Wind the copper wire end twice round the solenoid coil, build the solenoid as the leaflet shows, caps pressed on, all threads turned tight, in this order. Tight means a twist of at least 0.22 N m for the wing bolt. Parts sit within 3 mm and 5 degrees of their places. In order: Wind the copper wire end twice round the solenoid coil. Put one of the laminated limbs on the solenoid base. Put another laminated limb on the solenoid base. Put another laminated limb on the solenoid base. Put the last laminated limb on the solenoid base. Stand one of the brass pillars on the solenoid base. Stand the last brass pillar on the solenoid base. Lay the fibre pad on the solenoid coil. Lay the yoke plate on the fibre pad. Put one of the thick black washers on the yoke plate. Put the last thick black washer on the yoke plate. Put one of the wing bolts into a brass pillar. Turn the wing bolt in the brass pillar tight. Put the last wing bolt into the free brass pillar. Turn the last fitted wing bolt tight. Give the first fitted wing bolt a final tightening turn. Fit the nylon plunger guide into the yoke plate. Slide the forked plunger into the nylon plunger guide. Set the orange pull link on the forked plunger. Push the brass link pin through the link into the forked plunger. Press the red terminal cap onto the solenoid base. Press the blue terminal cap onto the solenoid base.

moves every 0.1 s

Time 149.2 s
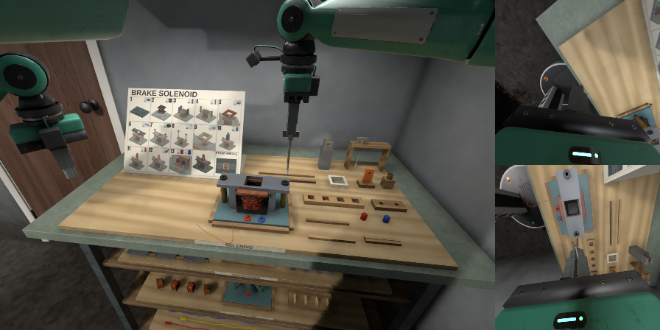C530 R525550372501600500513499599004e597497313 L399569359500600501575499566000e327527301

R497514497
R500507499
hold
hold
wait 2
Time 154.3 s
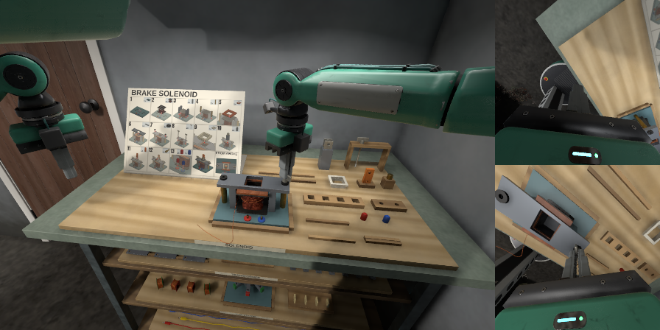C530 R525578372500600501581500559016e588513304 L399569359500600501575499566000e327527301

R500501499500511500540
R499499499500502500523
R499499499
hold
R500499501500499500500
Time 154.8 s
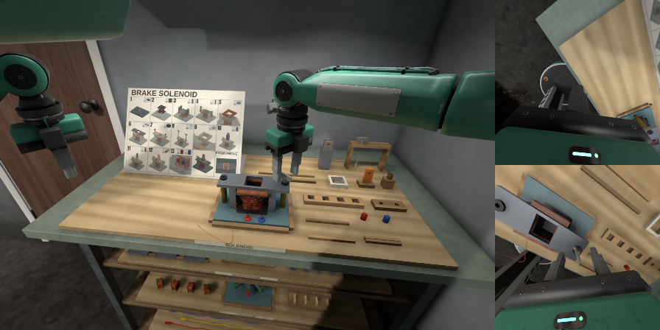C530 R525579372499600500583500556050e587514303 L399569359500600501575499566000e327527301

R501498513500494500500
R502498525501490500500
R506499525501488500500
R511499517500487499500
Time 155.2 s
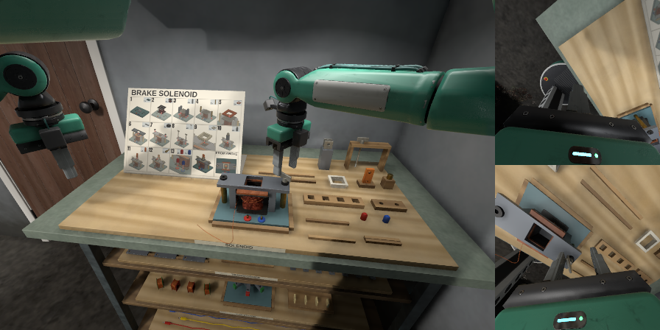C530 R526579381499600501575500566051e586514309 L399569360500600501575499566000e327527301

R516499506500487499500
R520499496501487500500
R519499487501487500500
R513499481500487499500
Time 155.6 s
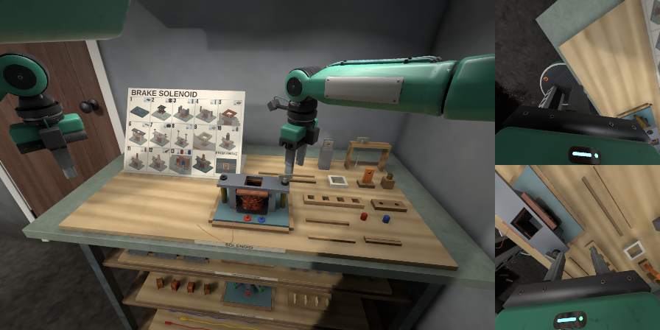C530 R533578381499600501560500580050e591509308 L399569360500600501575499566000e327527301

R501500480500487500500
R490500483500488500500
R480499490499487499500
R473499498500487500500
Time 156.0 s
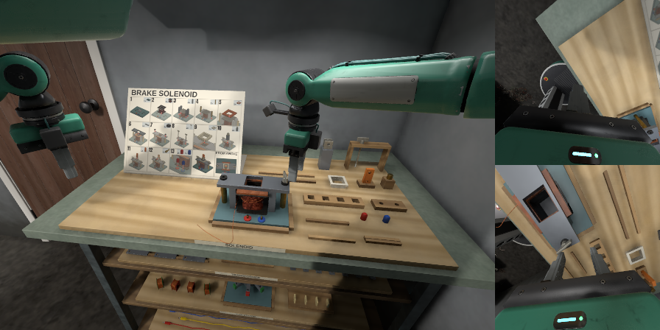C530 R531579375500600501544499590050e592507306 L399569359500600501575499566000e327527301

R472499507500487500500
R475499514500487500500
R486499519500488501500
R498499519500488501500
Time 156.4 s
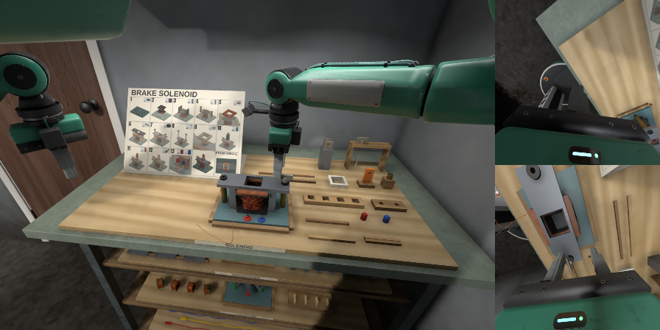C530 R521579380500600500525500597051e586512314 L399569359500600501575499566000e327527301

R509499514501487500500
R518499508501487500500
R522499499500488500500
R521499492501488500500
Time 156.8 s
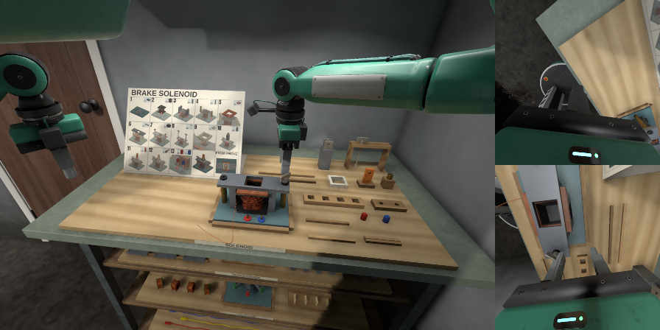C530 R527579384499600500506500600050e589508315 L399569360500600501575499566000e327527301

R512500484501487500500
R501500480500487499500
R489500481500487499500
R478499484500487500500
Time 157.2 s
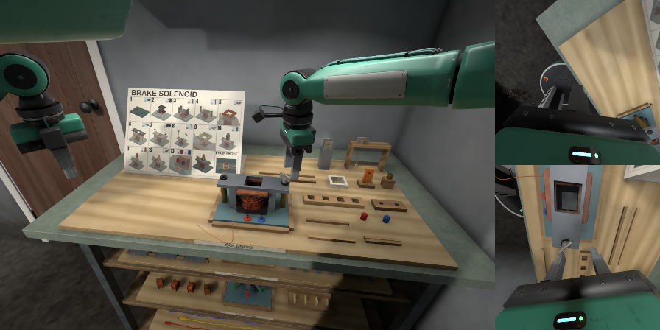C530 R528579377500600501486499599050e592505312 L399569359500600501575499566000e327527301

R472499491500487500500
R471499499499487500500
R477499508499487500500
R487499515500488500500
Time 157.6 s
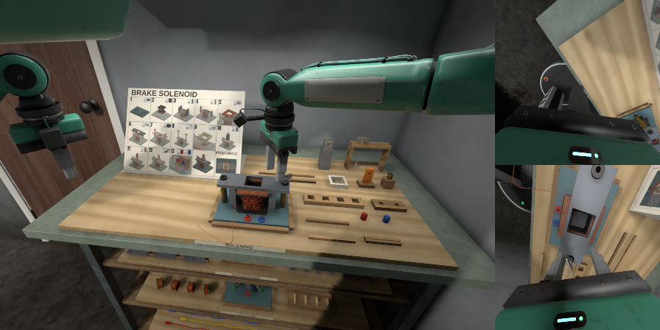C530 R518579377500600500466500594051e587509317 L399569359500600501575499566000e327527301

R499499517501488501500
R510499517501487501500
R517499511500487500500
R521499504500488500500
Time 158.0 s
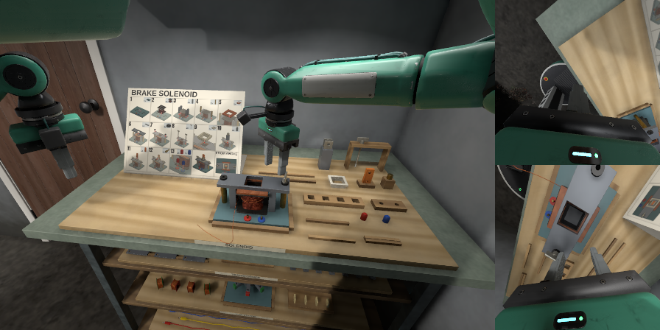C530 R520579383500600500448500586050e587507320 L399569359500600501575499566000e327527301

R518500493501488500500
R511500484501487500500
R501500477500487499500
R491499474500487499500
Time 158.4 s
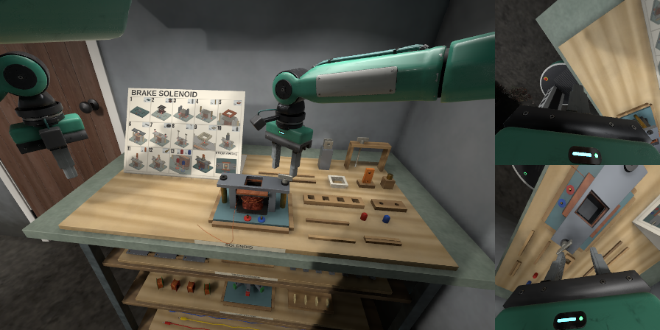C530 R525579378500600501433499574050e592503317 L399569359500600501575499566000e327527301

R482499477500487500500
R480499482499488500500
R498499492500493500500
R518499501
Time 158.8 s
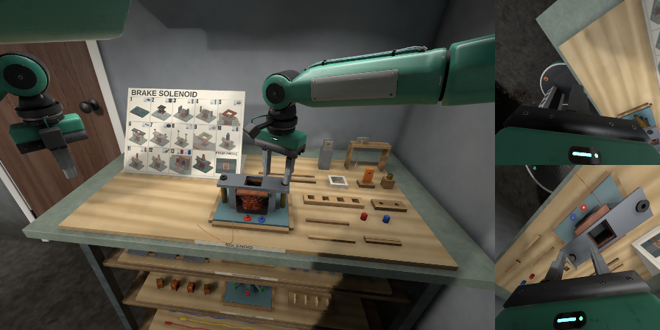C530 R520579371500600501422499562050e592503316 L399569359500600501575499566000e327527301

R518500502
R508500500
hold
hold
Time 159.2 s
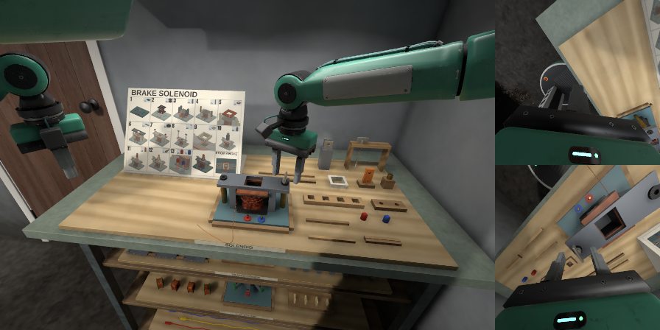C530 R525579372500600501422499562050e594500314 L399569359500600501575499566000e327527301

hold
hold
R500489500
R504479502500501500496
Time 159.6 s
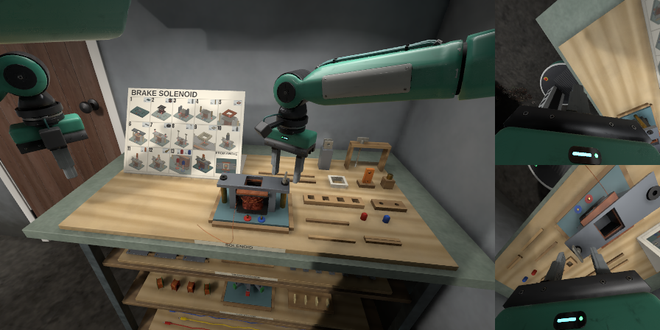C530 R525578372500600501422499562050e595499315 L399569359500600501575499566000e327527301

R519481513500507500500
R534488524500513500497
R541494530500516500500
R543496532500517500497
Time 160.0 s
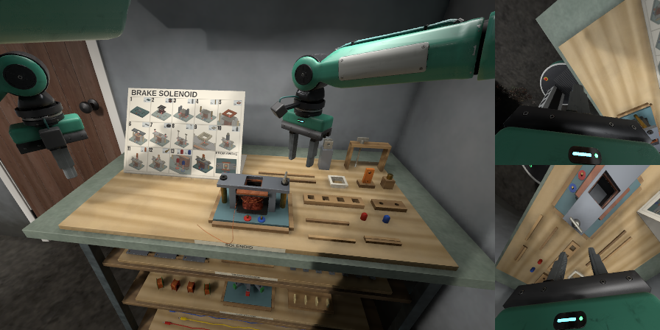C530 R538572382500600501433499574043e598494314 L399569359500600501575499566000e327527301

R543497532500517500500
R543498532500517500497
R543497532500517500500
R544497532500518499496
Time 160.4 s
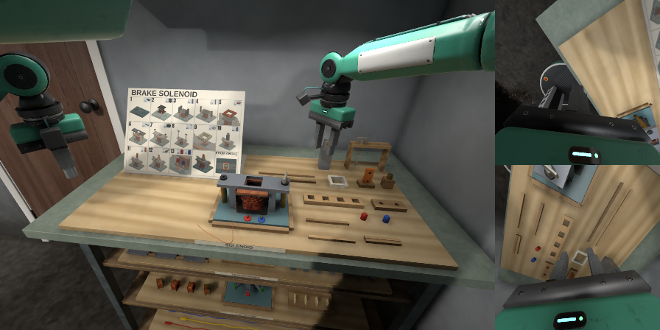C530 R557571397499600500455499589037e598492316 L399569359500600501575499566000e327527301

R543498531500518499500
R542497532501517500497
R543497532501516499500
R543496532500517499497
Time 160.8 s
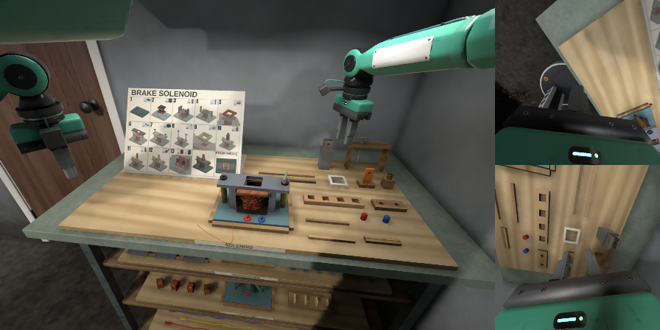C530 R577570412499600500480499598030e595493322 L399569359500600501575499566000e327527301

R542497532500517499500
R542497532501517499497
R540498530501516499500
R535500526501513499500
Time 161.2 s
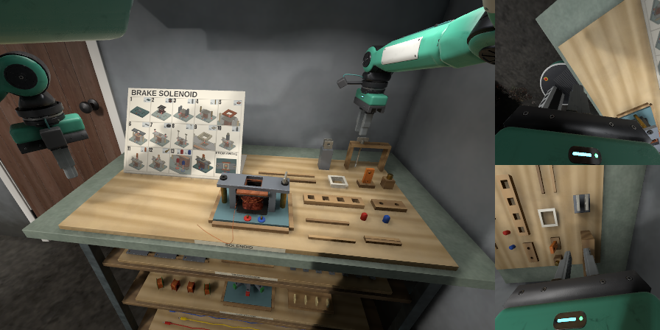C530 R596570426499600500506500600024e588494335 L399569360500600501575499566000e327527301

R520506515500508499500
R505510504
R499507499
hold
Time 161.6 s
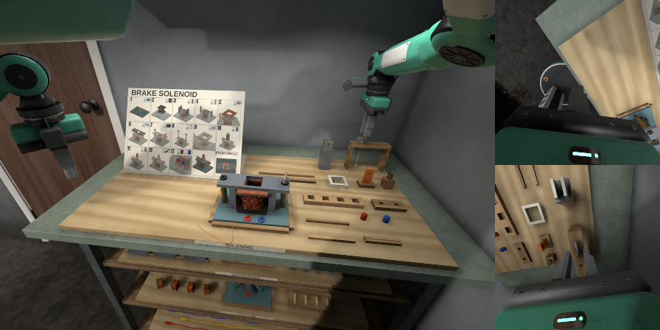C530 R601573430499600500514500599024e582495341 L399569360500600501575499566000e327527301

hold
hold
hold
hold
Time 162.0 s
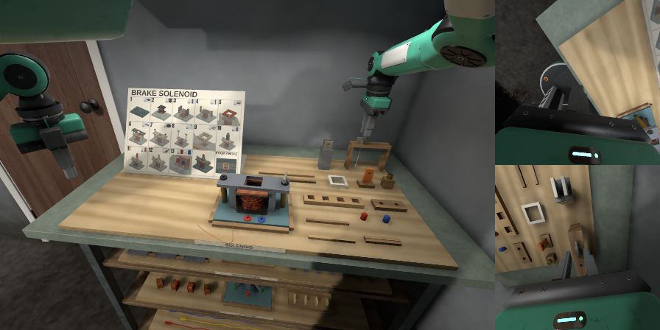C530 R601573430499600500513500599024e583495341 L399569359500600501575499566000e327527301

hold
R498498498
hold
hold
R499498499
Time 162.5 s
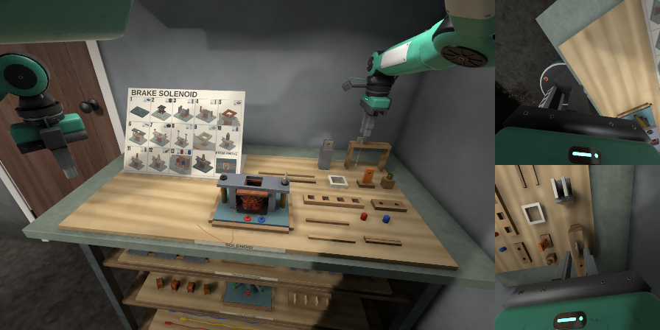C530 R601573430500600500513500599024e583495341 L399569359500600501575499566000e327527301

hold
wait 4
R498504499
R497509499
R498510499
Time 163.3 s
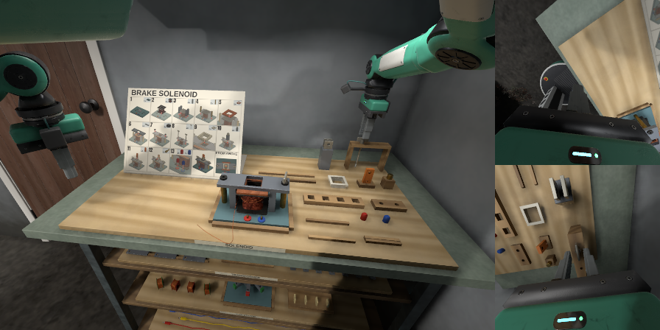C530 R600576430499600500513500599024e582496342 L399569359500600501575499566000e327527301

R499508499
hold
R499500498
R499498498500500499476
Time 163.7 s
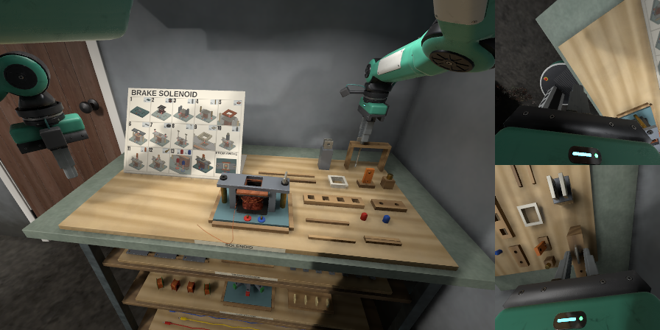C530 R600578430500600500513500599024e580497342 L399569359500600501575499566000e327527301

hold
hold
hold
R499497499
R499489499
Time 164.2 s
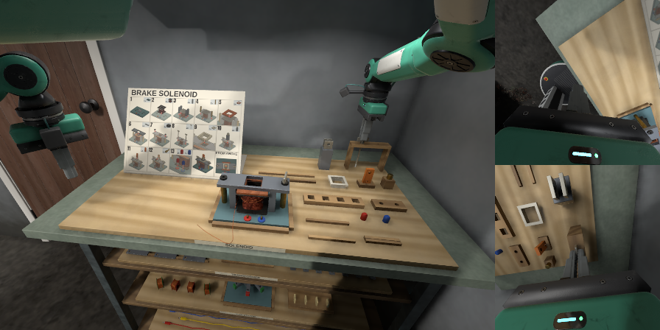C530 R600578430500600500513500599004e580497342 L399569359500600501575499566000e327527301

R499477499
R499462499
R499451498e516481493
R499446498e515479494
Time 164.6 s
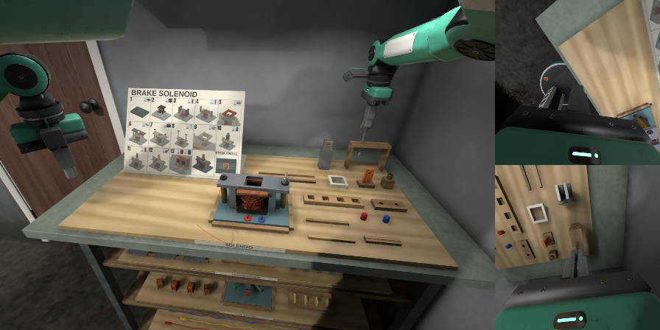C530 R600563430501600501513499599004e587491339 L399569359500600501575499566000e327527301

R495448497500500501500e512483495
R480460491e512489489
R464475484e512495484
R454489479e509500484
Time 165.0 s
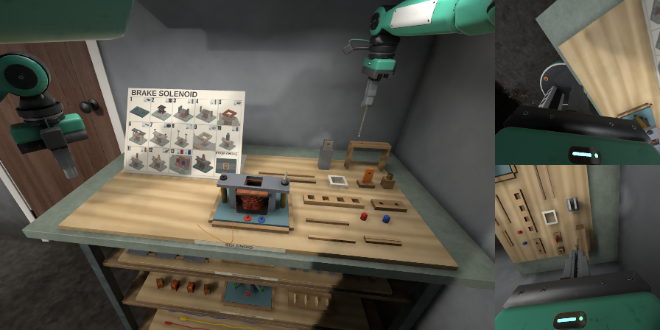C530 R595547428500600501513499599004e593486333 L399569359500600501575499566000e327527301

R451497477
R449501477
R449502477
R449501478
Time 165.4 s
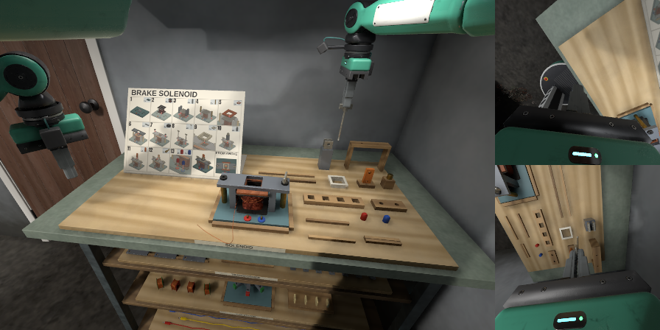C530 R571546417500600501513499599004e596487327 L399569359500600501575499566000e327526301

R449501477
R450501477
R450501477
R450501477
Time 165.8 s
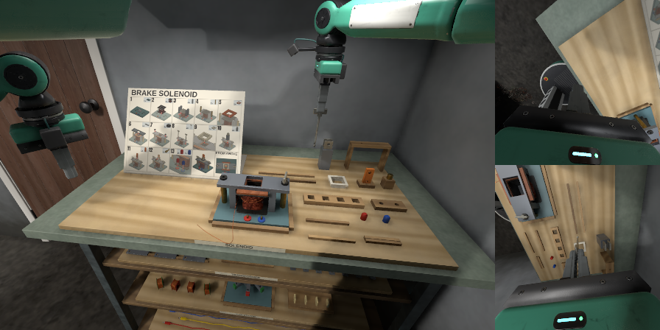C530 R549546407500600501513499599004e595491325 L399569359500600501575499566000e327526301

R450501478
R449501478
R450500478
R451500477
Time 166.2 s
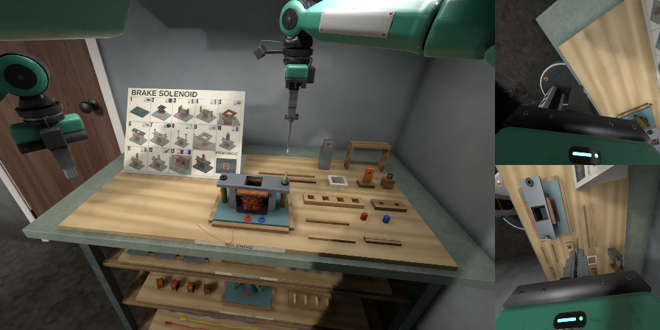C530 R527547398500600501513499599004e590497328 L399569359500600501575499566000e327526301

R451501477
R450501477500501500500
R451501478
R451500478
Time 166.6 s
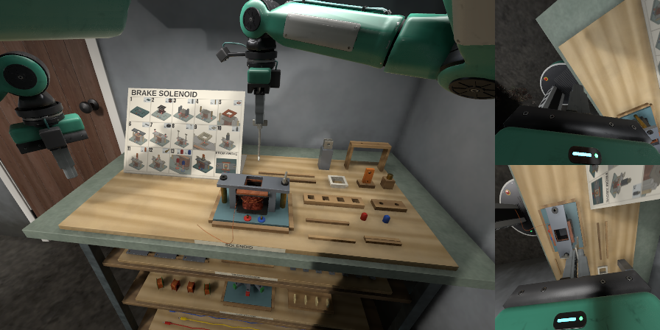C530 R508548389500600501514499599004e580506334 L399569359500600501575499566000e327526301

R451500478
R455502479500500501500
R462504482
R477508489
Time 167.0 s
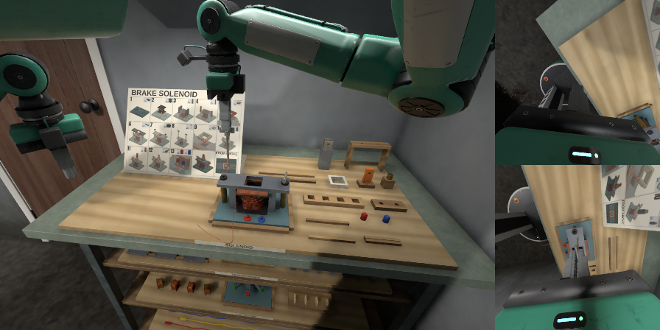C530 R486550379500600501514499599004e568514339 L399569359500600501575499566000e327526301

R493511495
R500507498
hold
hold
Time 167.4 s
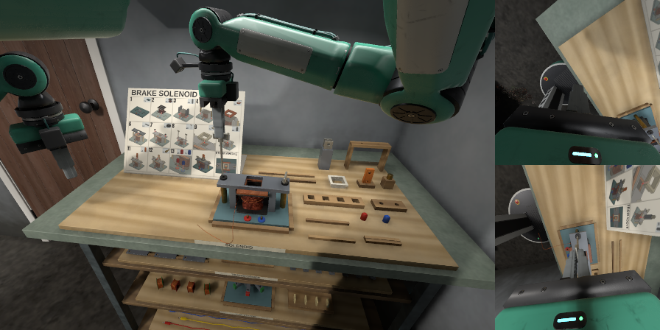C530 R484553378500600501514500599004e566515338 L399569359500600501575499566000e327526301

hold
R500500499
hold
hold
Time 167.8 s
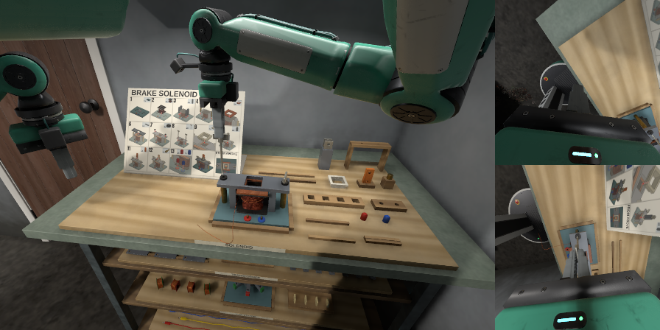C530 R484553378500600500514500599004e566515338 L399569359500600501575499566000e327526301

hold
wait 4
R502499499
hold
hold
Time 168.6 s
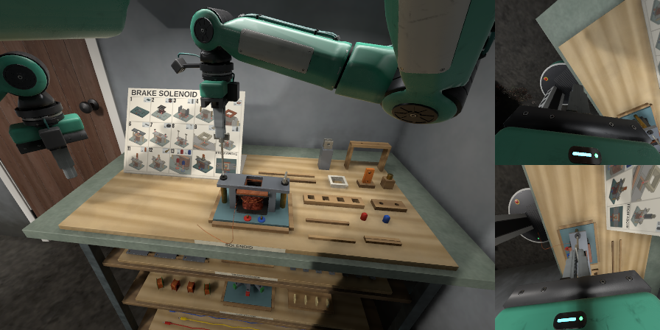C530 R484553378500600500514500599004e567515338 L399569359500600501575499566000e327526301

hold
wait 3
R500501499
R499504499
R499505499
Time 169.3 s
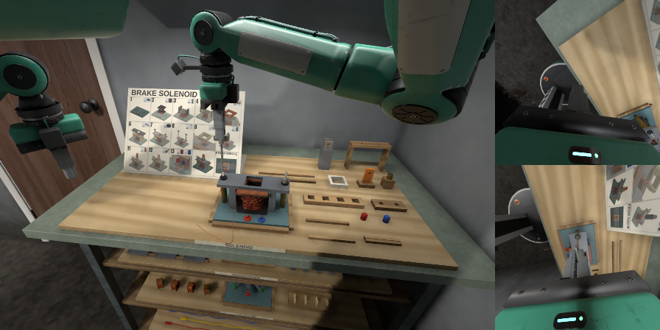C530 R484554378500600500514500599004e567516338 L399569359500600501575499566000e327526301

R500504499
R501502499
hold
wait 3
R500499498
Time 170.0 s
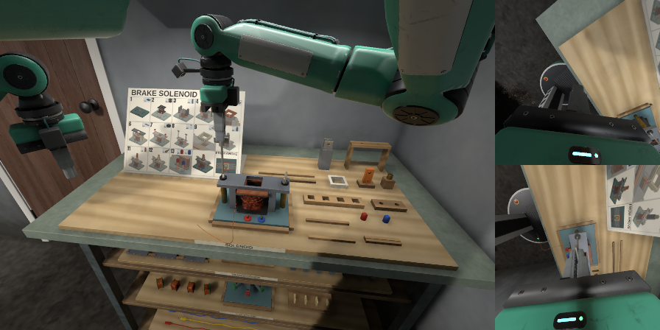C530 R484555378500600500514500599004e567516337 L399569359500600501575499566000e327526301

R500501498
R500504499
R500503499
hold
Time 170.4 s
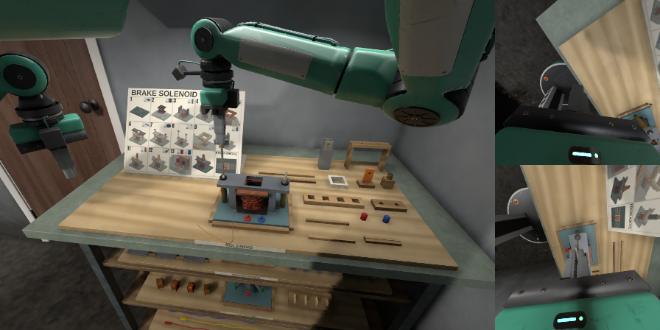C530 R484557378500600500514500599004e567516337 L399569359500600501575499566000e327526301

hold
R500501498
R499503497
R500505497
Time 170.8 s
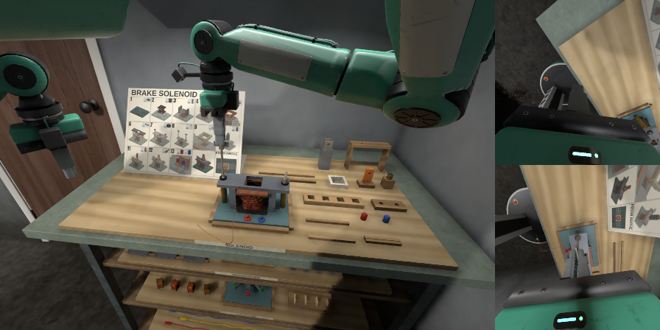C530 R484558378500600501514499599004e567517337 L399569359500600501575499566000e327526301

R500505498
hold
hold
hold
R500508499
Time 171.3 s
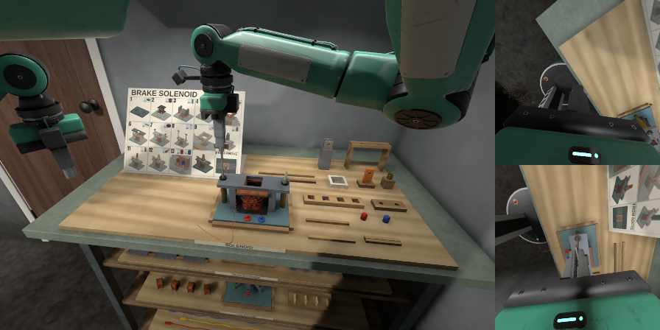C530 R484559378500600501514499599004e567517336 L399569359500600501575499566000e327526301

R500518499
R501527499
R501532499
R501530499
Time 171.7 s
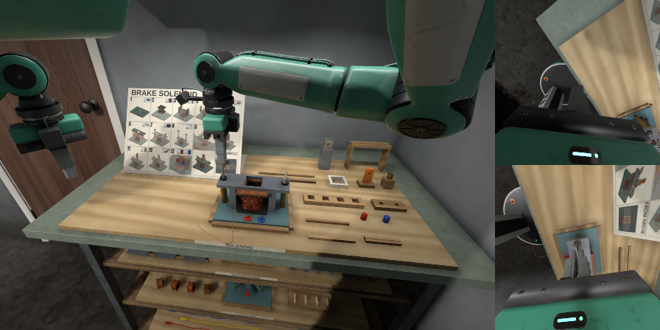C530 R484572378500600500514500599004e566519333 L399569359500600501575499566000e327526301

R501524499
R500515499
R500508499500503500500
R500503499500523500500
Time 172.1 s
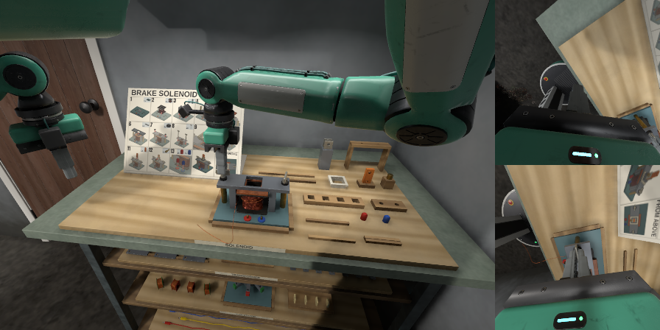C530 R484578378500600500521500598004e565522331 L399569359500600501575499566000e327526301

R501500500500544499500
R501499500500553500500
R501500500501551500540e488517484
R501499499500532500540
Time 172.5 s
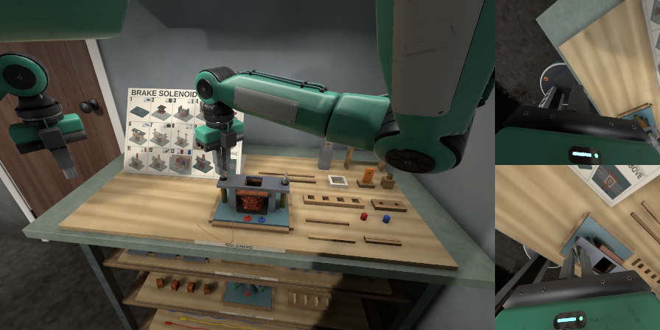C530 R484579378500600501581499559023e560529324 L399569359500600501575499566000e327527301

R501499499500511500538
hold
hold
hold
R500499501500499500500
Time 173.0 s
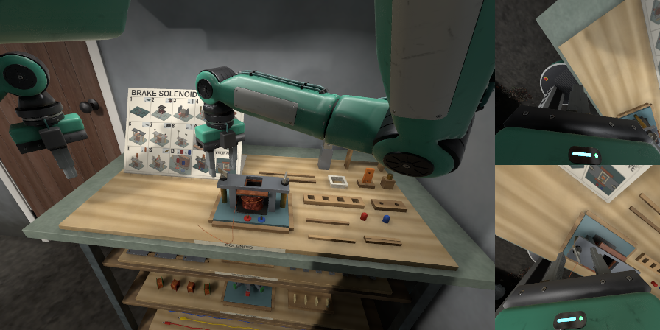C530 R484578378500600501583499556050e560530323 L399569360500600501575499566000e327527301

R501499513500495500500
R502499525500490500500
R506499525500487500500
R511499517500487500500
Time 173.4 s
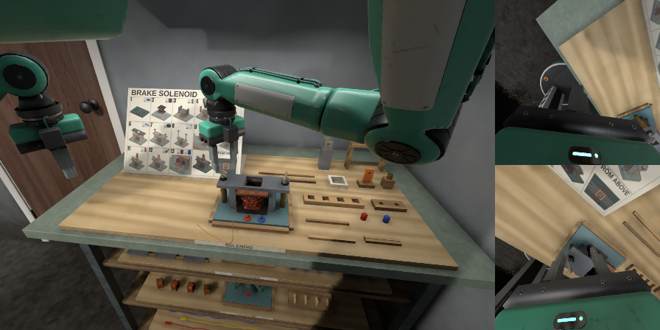C530 R485578386500600500575500566051e559527329 L399569360500600501575499566000e327527301

R517499506501487500500
R520499495501487500500
R519499487500487500500
R514500481500487500500
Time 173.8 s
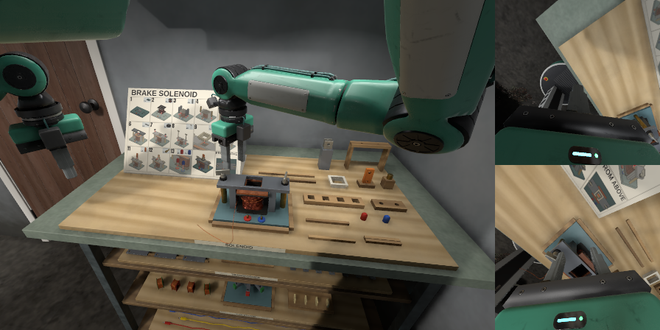C530 R492578386500600501560500580050e566523328 L399569359500600501575499566000e327527301

R502500480500487499500
R490500483500487499500
R480500491500487500500
R474499498500487500500
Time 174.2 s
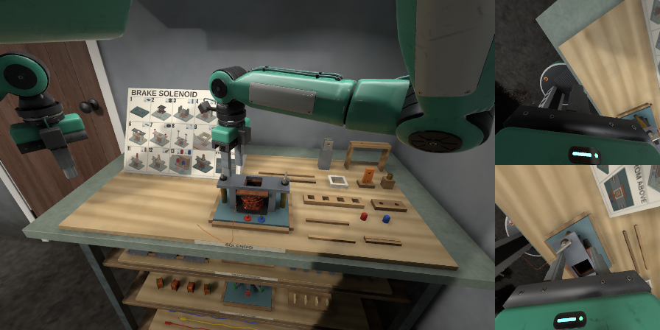C530 R490579380500600501543499590050e567522328 L399569359500600501575499566000e327527301

R473499507499487500500
R476499514500487500500
R486499519500488501500
R497499519500488501500
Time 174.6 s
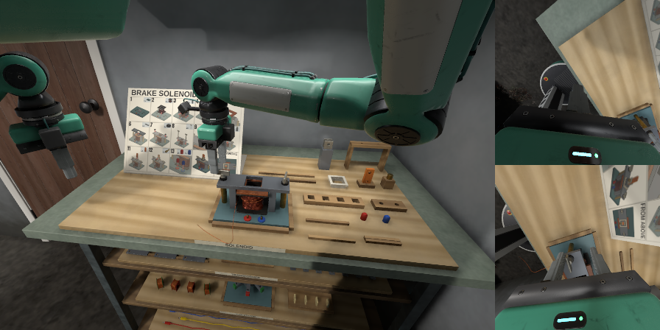C530 R481579385500600500525500597051e559523336 L399569359500600501575499566000e327527301

R510499515501487500500
R519499508501487500500
R523500499500488500500
R521500491500487500500
